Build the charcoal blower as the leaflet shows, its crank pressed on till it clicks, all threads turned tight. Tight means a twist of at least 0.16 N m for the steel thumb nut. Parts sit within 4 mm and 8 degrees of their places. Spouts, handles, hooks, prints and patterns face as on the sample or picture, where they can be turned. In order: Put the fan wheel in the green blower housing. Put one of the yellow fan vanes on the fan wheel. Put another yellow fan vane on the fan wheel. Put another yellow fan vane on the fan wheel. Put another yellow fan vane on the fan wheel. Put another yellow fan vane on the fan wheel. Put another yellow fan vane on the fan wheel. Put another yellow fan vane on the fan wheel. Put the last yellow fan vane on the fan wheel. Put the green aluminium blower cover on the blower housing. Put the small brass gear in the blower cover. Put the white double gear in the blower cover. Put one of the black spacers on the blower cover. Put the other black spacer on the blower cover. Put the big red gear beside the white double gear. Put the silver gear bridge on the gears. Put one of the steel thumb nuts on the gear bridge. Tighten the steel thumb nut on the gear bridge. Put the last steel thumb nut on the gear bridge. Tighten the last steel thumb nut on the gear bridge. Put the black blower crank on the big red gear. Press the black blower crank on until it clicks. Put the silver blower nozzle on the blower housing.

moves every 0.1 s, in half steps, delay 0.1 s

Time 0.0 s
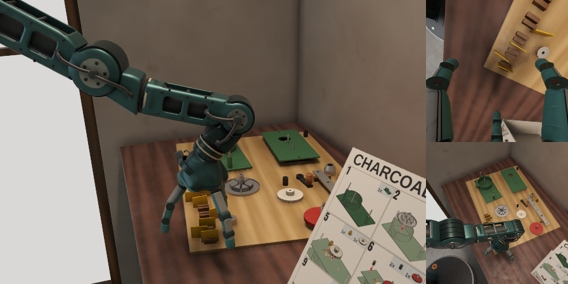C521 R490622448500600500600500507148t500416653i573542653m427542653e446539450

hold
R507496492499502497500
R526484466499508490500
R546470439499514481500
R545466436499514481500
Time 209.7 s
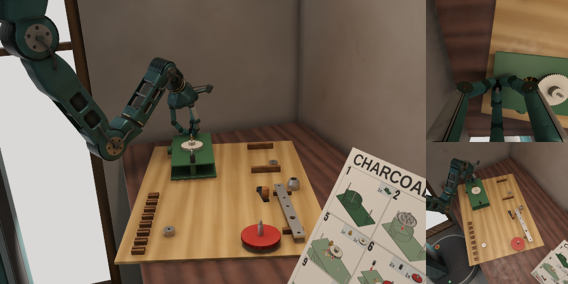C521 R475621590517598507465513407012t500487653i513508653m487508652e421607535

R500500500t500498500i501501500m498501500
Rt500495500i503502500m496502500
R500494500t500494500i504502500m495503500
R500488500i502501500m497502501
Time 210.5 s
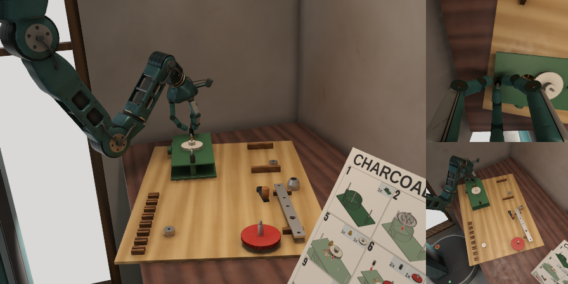C521 R475616590517598508465513407022t500480653i517510653m483510653e423606536

R510456467500508502500
R515464452500512502500
R523478431502516502500
R528490414502520502500
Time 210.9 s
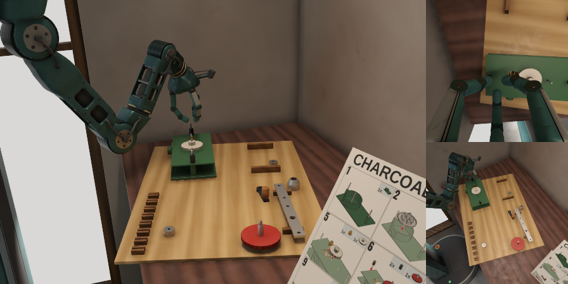C521 R478607582516598507459513410022t500480653i517510653m483510653e428604537

R531502398502524502500
R532508392504526503500
R535510389504530503500
R535510389502530502500
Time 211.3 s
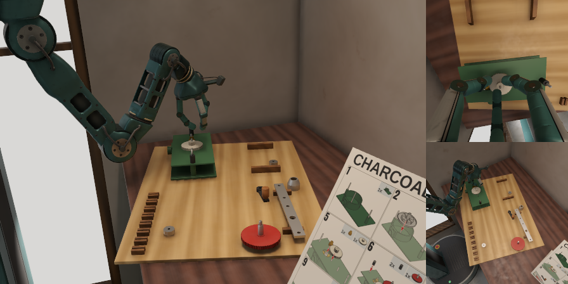C521 R486608558516599507441515421022t500480653i517510653m483510653e430606525

R535510389502530502500
R535512389502530502500
R535510389502530502500
R535510389502530502500
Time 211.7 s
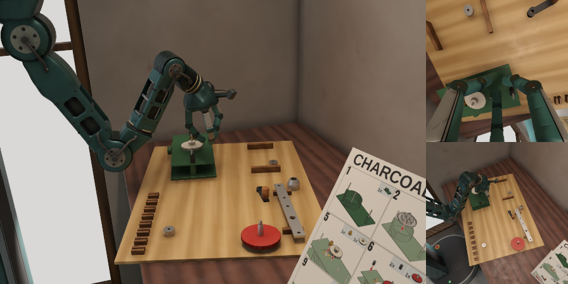C521 R493610535515599505425515436022t500480653i517510653m483510653e430607514

R535510389502530500500
R535510389502530500500
R535510389502530502500
R535508389502528502500
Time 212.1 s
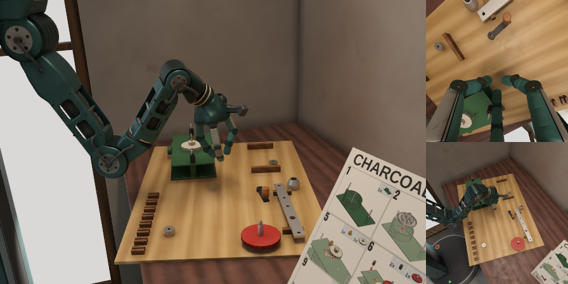C521 R499612514515599505414515451022t500480653i517510653m483510653e431607507

R535510389500526500500
R535510389500526500500
R535510389500526500500
R535510389500524500500
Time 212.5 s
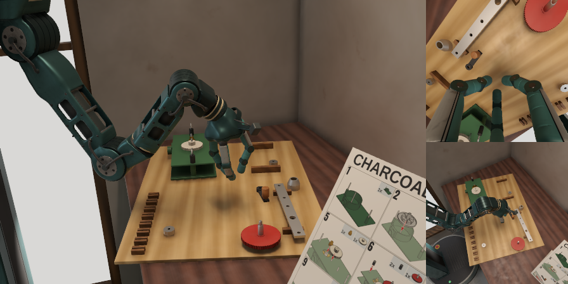C521 R507614490514599503406514469022t500480653i517510653m483510653e435605498

R535510391500522500500
R534510392500520500500
R531512402500518500500
R526514415500516500500
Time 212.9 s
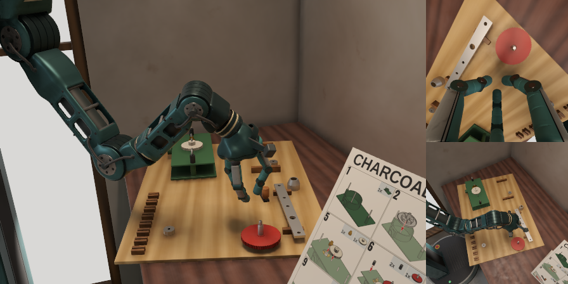C521 R514616467514599502402514484022t500480653i517510653m483510653e439600488

R521514433500512500500
R515514450500508500500
R510512469498506500500
R505508487
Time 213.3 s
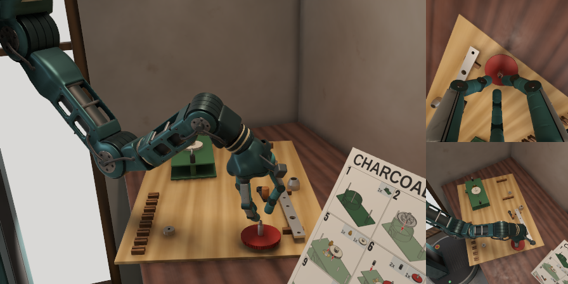C521 R518620454513599502401513492022t500480653i517510653m483510653e442595481

R501506496
hold
hold
hold
R500506500
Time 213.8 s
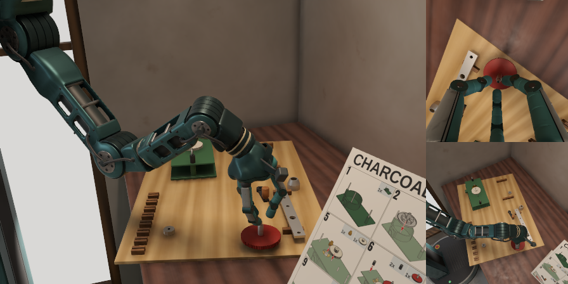C521 R518621453514599501401514493022t500480653i517510653m483510653e442595481

R500514498
R500524498
R501530496
R500528498
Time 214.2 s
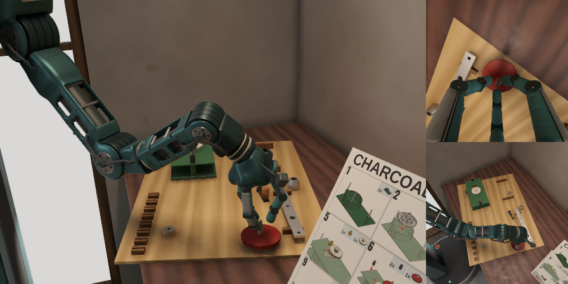C521 R518625452513599501401513493022t500480653i517510653m483510653e441596481

R500518500
R500510502
hold
R500500500
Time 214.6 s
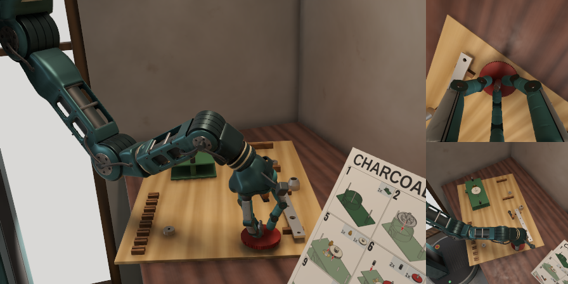C521 R518628452514599501401514493022t500480653i517510653m483510653e440597482

hold
Rt500503500i497498500m503498500
R500500500t500505500i495497500m505497500
R500502500t500505500m505497500
Rt500505500i495497500m505497500
Rt500505500i495497500m505497500
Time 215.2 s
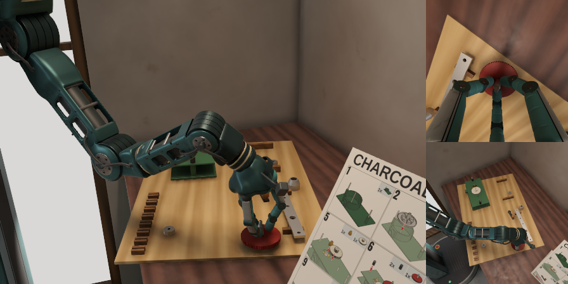C521 R518628452514599500401514493013t500485653i513507653m487507653e440597482

Rt500505500i499499500m501499500
Rt500503498i495497497m506497497
Rt500509494i487492491m514492491
R500500500t500514491i480488486m521488486
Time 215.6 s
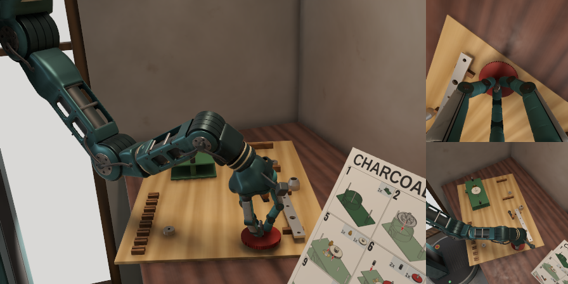C521 R518628452514599501401514493008t500488653i511506653m489506653e440597482

R500494500t500516491i479488486m521488485
R499486504t500515492
R493478515500498498500
R489474528502496500500
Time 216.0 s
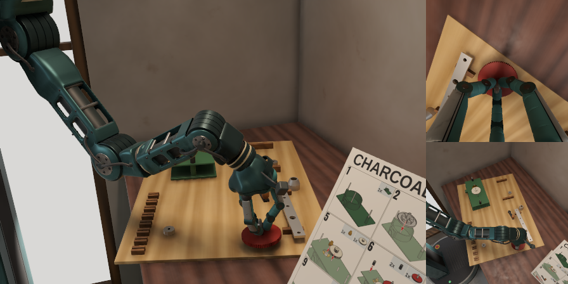C521 R518627452514599500401514493006t500489652i510506652m490506652e440597482

R481472547502494500500
R474468564500490500500
R464472583500488502500
R460472596502484502500
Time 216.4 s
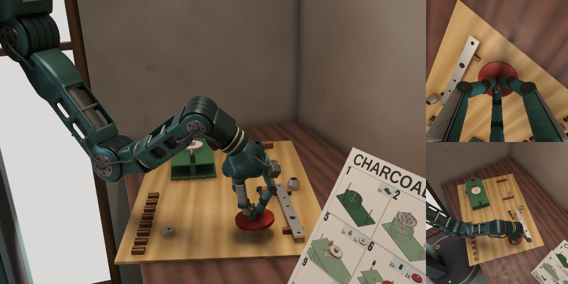C521 R514620463514599502402514488006t500489652i510506652m490506652e437600487

R456476606502482502500
R456478608502482502500
R455480610502480502500
R456480608502478502500
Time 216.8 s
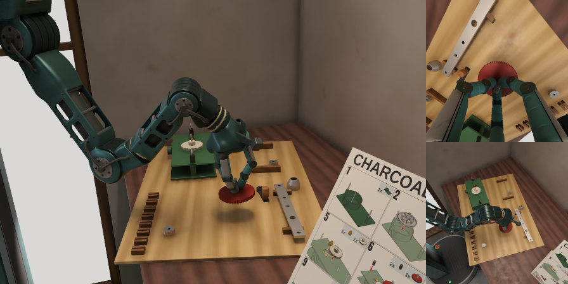C521 R506616483513599503404513477006t500489652i510506652m490506652e434604494

R455478610502476500500
R455478610502474500500
R455478610502472502500
R455480610500472502500
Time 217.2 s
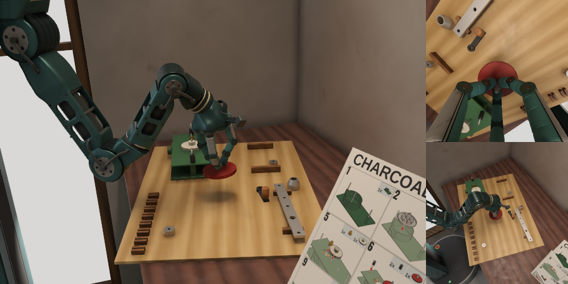C521 R496611506512599506409514461006t500489652i510506652m490506652e431607503

R455478610500470500500
R456478608502470500500
R458482604502470500500
R461488599500472500500
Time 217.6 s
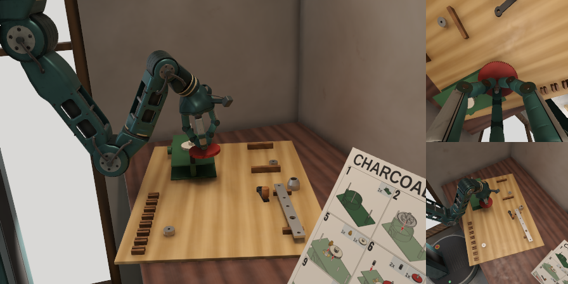C521 R485606531510599508421513441006t500489652i510506652m490506652e430607514

R466496583500476500500
R474502564502480500500
R482508543502486498500
R489514528502492498500
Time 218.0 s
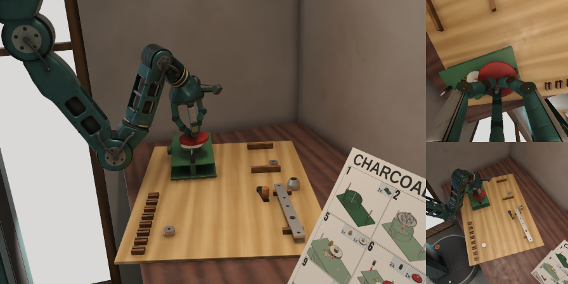C521 R479606547509599509431513428006t500489652i510506652m490506652e428608520

R494514513
R499512504
hold
hold
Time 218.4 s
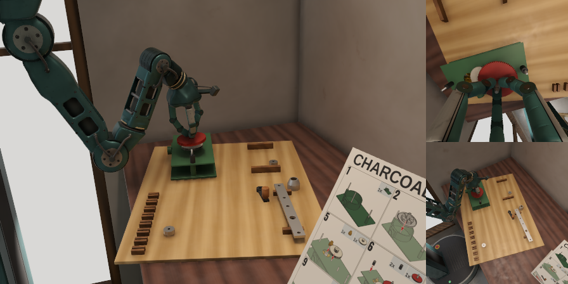C521 R478608550510599510433514427006t500489652i510506652m490506652e426609520

hold
R500500500498500502500
R500500502495500505500
R502502502493500507500
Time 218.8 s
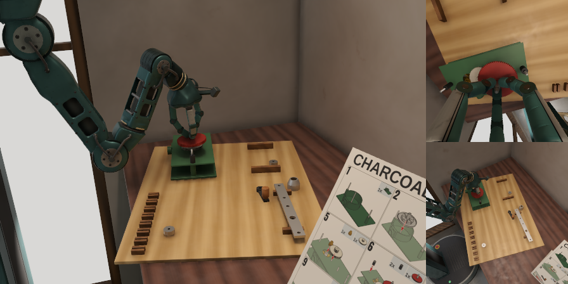C521 R478609550508599509433512427006t500489652i510506652m490506652e426609520

R502502502493500507500
R502504502495500505500
hold
hold
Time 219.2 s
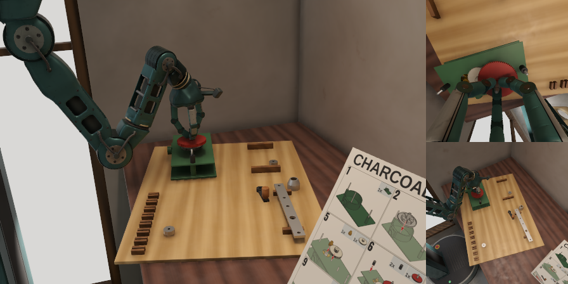C521 R478610550504600505432507427006t500489652i510506652m490506652e428608522

Rt500514492i479489486m521489485
R500500500i479489486m521489485
Ri479489487m521489486
Ri479489486m521489486
R498502500
R498506500i479489486m521489486
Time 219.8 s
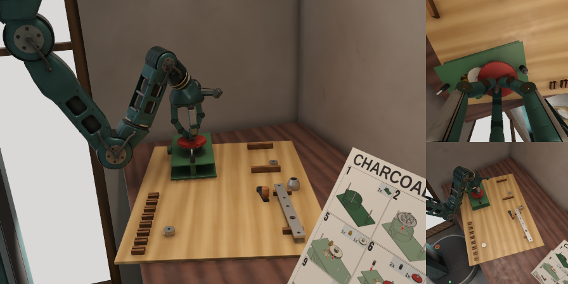C521 R478610550505600505432507427006t500489652i510506652m490506652e428608522

R500510500i479489486m521489486
R500512500i479489486m521489486
R500510500i479489486m521489486
R500506500t500514493i479489486m521489486
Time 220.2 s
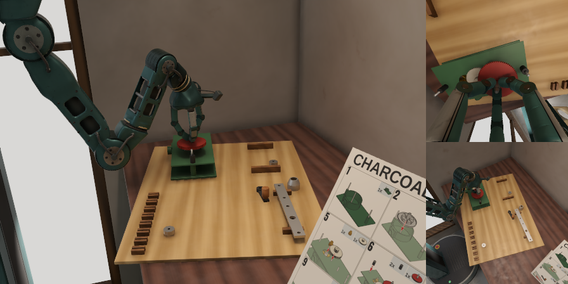C521 R478612550504600505432507427006t500489652i510506652m490506652e426608521

Ri479489486m521489486
Ri479489486m521489486
R500500500i479489486m521489486
Ri479489486m521489486
Ri479489486m521489486
R500504500i479489486m521489486
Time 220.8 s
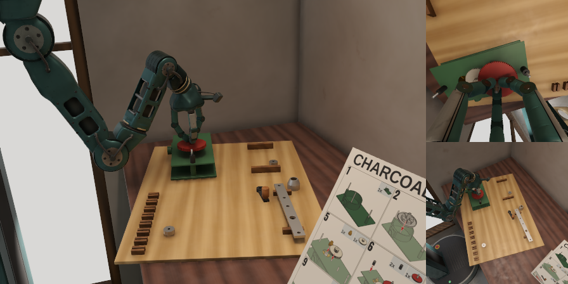C521 R478613550505600505432507427006t500489652i510506652m490506652e426609521

R500510500i479489486m522489486
R500516500i479489486m522489486
R500516500i479489486m522489486
R500512500i479489486m522489485
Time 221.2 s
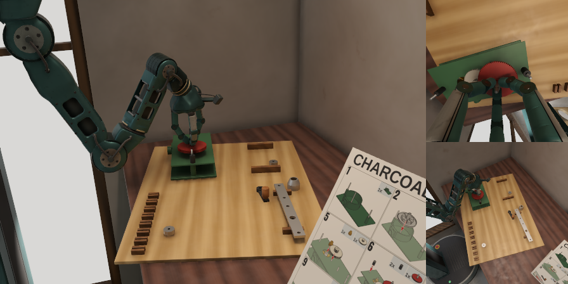C521 R478615550504600505432507427006t500489652i510506652m490506652e424610520

R500506500i479489486m522489485
Ri479489486m522489485
Ri479490486m522489485
Ri479490486m522490485
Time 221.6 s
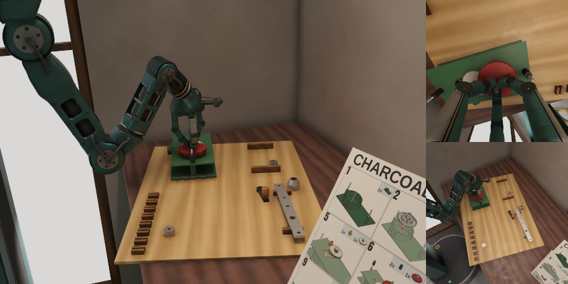C521 R478616550505600505432507427006t500489652i510506652m490506652e423610520

Ri479490486m522490485
Rt500511494i484492490m517492490
Rt500504498i494497497m506497497
R500500500t500499500i501500500m499500500
Rt500499500
R500500500t500498500i501501500m499501500
Rt500498500i502501500m498501500
R500498500t500494500i505503500m495503500
R500494500t500489500i510506499m490506499
R502486498t500485500i513507500m487508500
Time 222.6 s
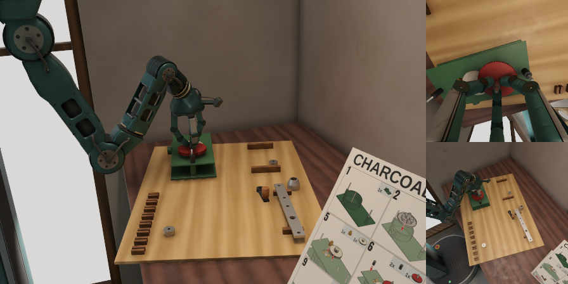C521 R478616550504600505432507427021t500481652i516509652m484509653e423610520

R505472495501502496500t500486500i513507500m487507500
R510458490503504493500
R516442481505506487500
R523430474508506481500
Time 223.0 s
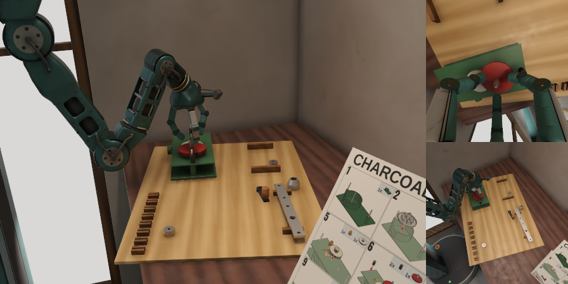C521 R480607548510599507431512428049t500467652i528516652m472516653e428608520

R531418465509508475500
R536412458507508471500
R542410451506504471500
R546414448504500470500
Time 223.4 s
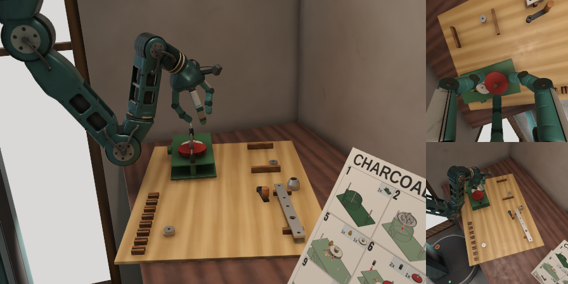C521 R488589540530595512432530433050t500467652i529517652m471517653e438603517

R553420443499496473500
R556430439494492477500
R561446434489490484500
R565464433485488491500
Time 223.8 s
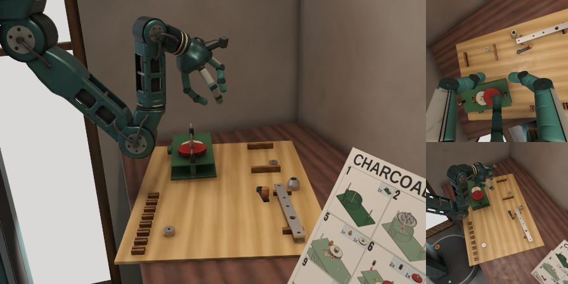C521 R498576529544589511440538429050t500467652i529517652m471517653e448596511

R570488432482486501500
R570512432482484507500
R567538433483484513500
R563556436484484519500
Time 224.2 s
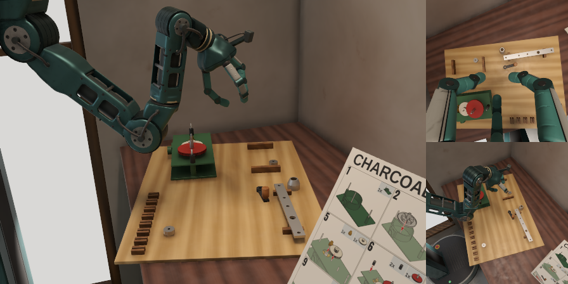C521 R514576513540592504449526418050t500467652i529517652m471517653e456588500

R558572442488484522500
R553584447490486522500
R548592452492490523500
R545596455494490523500
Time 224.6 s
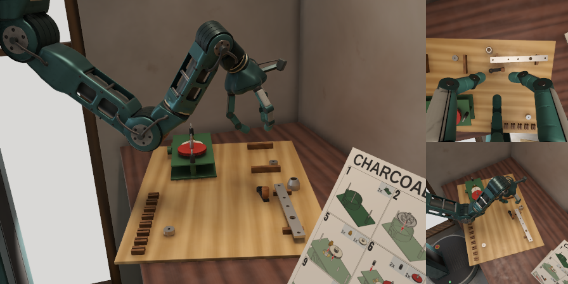C521 R524590502525597501454513412050t500467652i529517652m471517653e457586496

R543600457496494522500
R542600459499496518500
R538596462499500516500
R535588466499502514500
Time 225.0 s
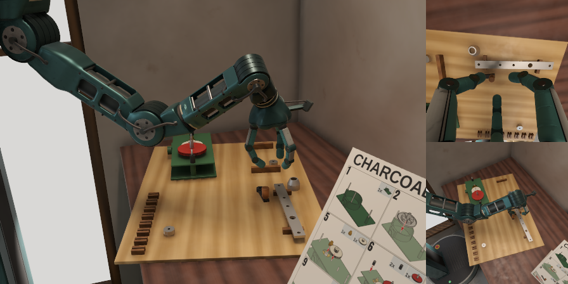C521 R534613492508600500456504410050t500467652i529517652m471517653e461579492

R527574473500502512500
R522560480500502510500
R515542486499502506500
R510526492500502502500
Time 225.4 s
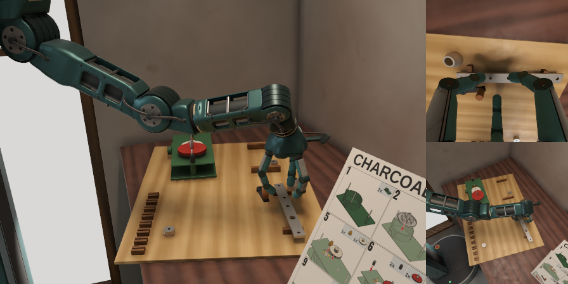C521 R538626488501600500455500411050t500467652i529517652m471517653e465572489

R505514497
hold
R500500500500500500500
hold
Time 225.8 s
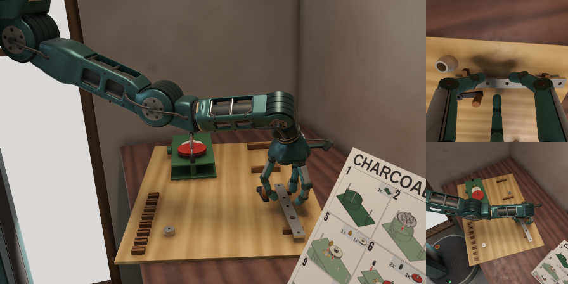C521 R539628487500600500454500411050t500467652i529517652m471517653e467568489

hold
R498508498
R499518496
R498522498
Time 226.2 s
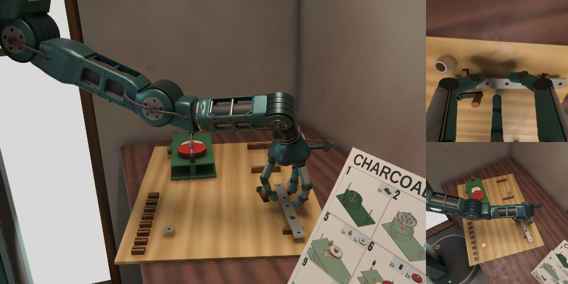C521 R539629486500600500454500411050t500467652i529517652m471517653e467568489

R500520498
hold
R500504500
hold
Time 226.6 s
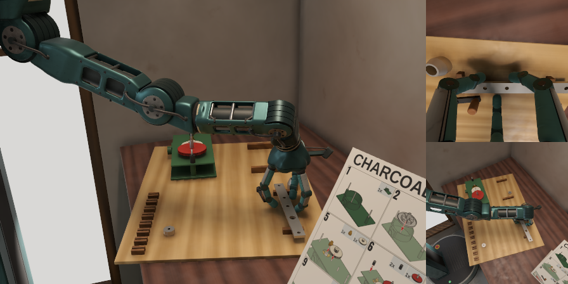C521 R539632486500600500454500411050t500467652i529517652m471517653e467567488

hold
Rt500508500i493496500m509495500
hold
Rm509495500
hold
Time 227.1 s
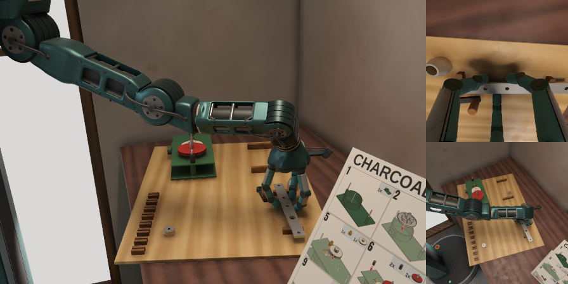C521 R538633486500600500454500411036t500473652i524514653m478513653e467567488

Ri498499500m506496499
Rt500502500i497498499m509495497
Rt500503500i496498499m511494496
Rt500504500i495497499m512493495
Ri494497499m513492494
Rt500505498i493496498m514492493
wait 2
R500498500
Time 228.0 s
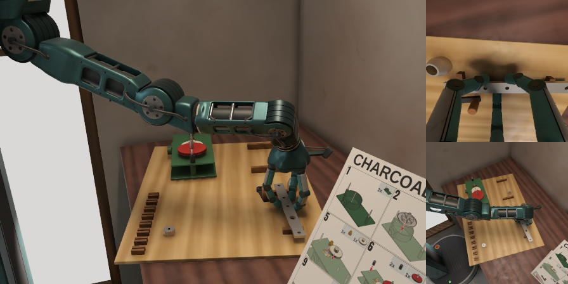C521 R538633486500600500454500411033t500475653i522513653m480512653e467567488

R500496500
R500494500
R500490500
R500486500
R500482500
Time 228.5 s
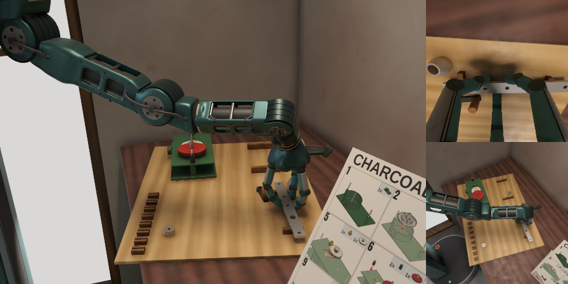C521 R539631486500600500454500411033t500475653i522513653m480512653e467568488

R500482500
R500488500
R500494500
hold
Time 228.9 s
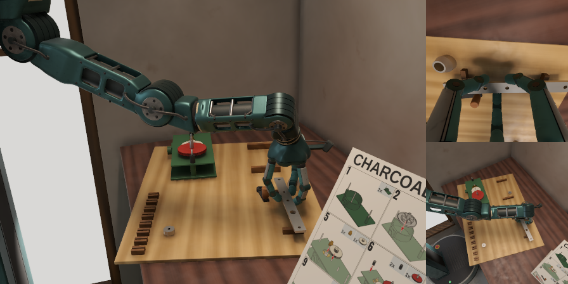C521 R539628486500600500454500411033t500475653i522513653m480512653e467568488

hold
hold
R500494500
R500480500e502480500
R500464500e500462500
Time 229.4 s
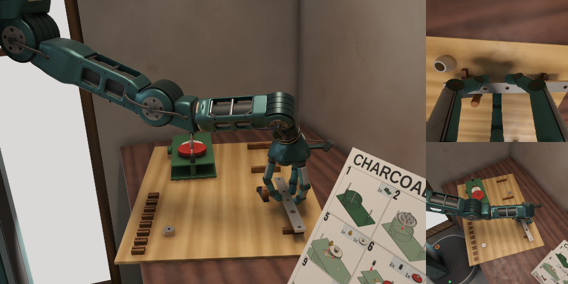C521 R539628486500600500454500411033t500475653i522513653m480512653e467568488

R500450500e500452500
R498450502e500456500
R500456500e500456500
R500470500e500462500
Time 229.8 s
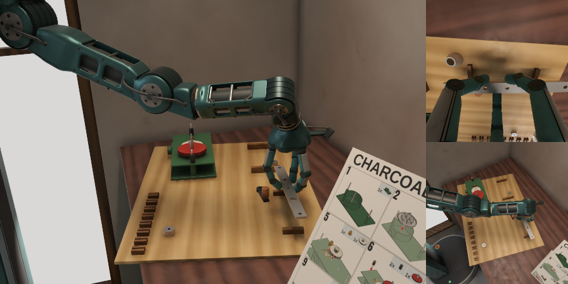C521 R539618486500600500454500411033t500475653i522513653m480512653e467557488

hold
hold
hold
hold
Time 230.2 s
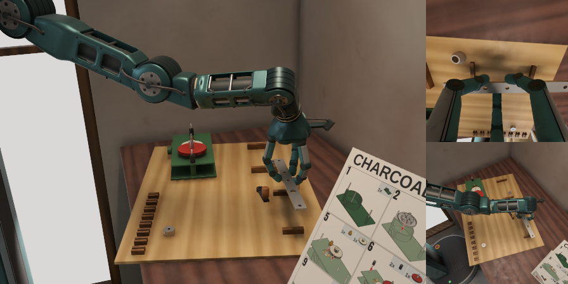C521 R539615486500600500454500411033t500475653i522513653m480512653e467555488

hold
R495498507
R487496516
R478496530500502500500
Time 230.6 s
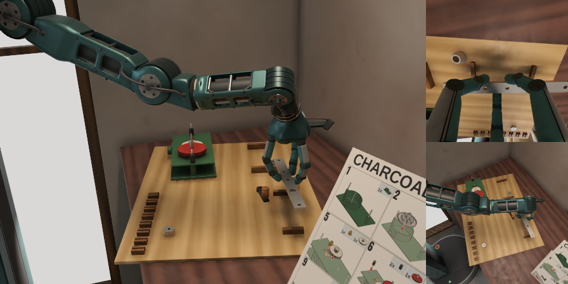C521 R538615487500600500454500411033t500475653i522513653m480512653e467556488

R467494545498504500500
R454492561498504502500
R446490571500506502500
R440488584500506500500
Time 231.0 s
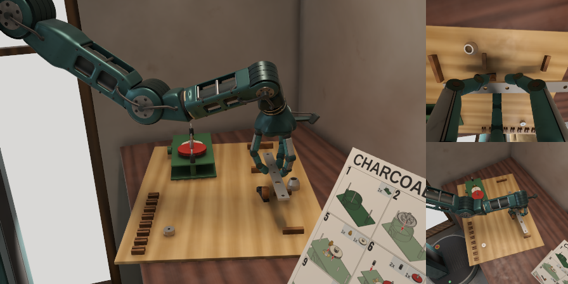C521 R529613499500600499451499413033t500475653i522513653m480512653e458572496

R437488588
R434488590500502500500
R432488591500502500500
R432488593
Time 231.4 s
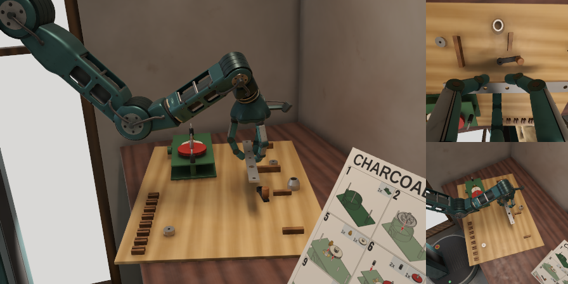C521 R515611518501600499450500414033t500475653i522513653m480512653e447584506

R434486591
R434486590500500502500
R434488590
R432488591500498502500
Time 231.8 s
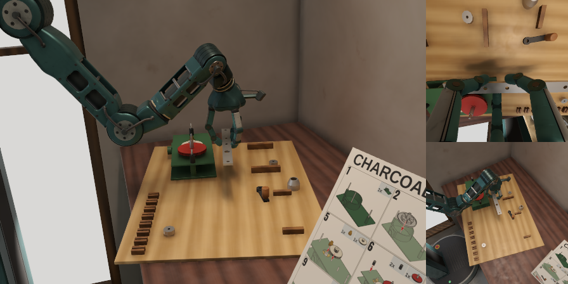C521 R501609537501600499449499414033t500475653i522513653m480512653e439589515

R432488591498496500500
R434490590498494500500
R437492586500494500500
R445494577
